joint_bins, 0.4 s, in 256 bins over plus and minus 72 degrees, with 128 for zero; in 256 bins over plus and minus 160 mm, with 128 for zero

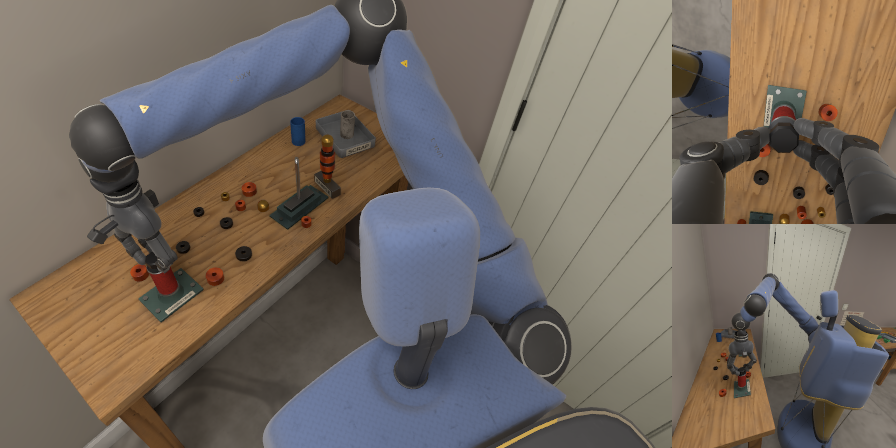R joints 131 -5 -96 99 -72 38 169, 533 290 141, 0 0 -100, 88 48 0, 27, tips 0 -27 176, 15 21 177, -15 23 177. Torso joints 453. Base. Camera -118 190 881, 60 -28 -75, -41 -91 2

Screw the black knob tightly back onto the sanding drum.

128 128 127 129 130 128 118 55 128 105 136 128 146 134 128 146 134 128 128 128 128
